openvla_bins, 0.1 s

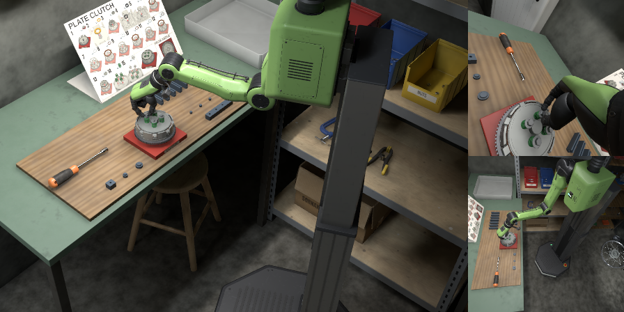R -283 -137 2082, 4 66 75, -99 -9 13, 1, tips 10 35 123, 19 58 125, 7 45 76, -10 41 68. Base. Camera 2317, 4 -73 -69

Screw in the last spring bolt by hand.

128 128 128 128 128 128 0 128 128 128 128 128 128 128 128 128 128 128 128 128 128 128
